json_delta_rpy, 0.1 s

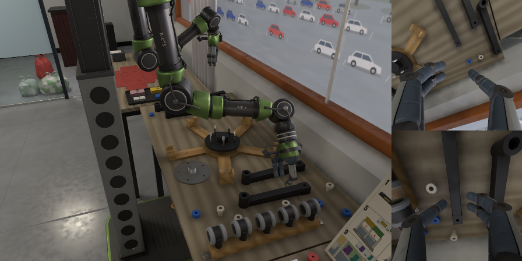R 433 -414 83, 0 0 -100, 5 100 0, 36, tips 0 -27 145, 12 26 147, -12 26 147. L 451 299 294, 0 0 -100, 58 81 0, 41, tips 0 30 145, 12 -29 147, -12 -29 147. Base. Camera -82 -1074 740, 25 83 -50, 95 -31 -3

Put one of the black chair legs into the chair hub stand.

{"right": {"position": {"x": -0.9, "y": -0.4, "z": -4.1}}}
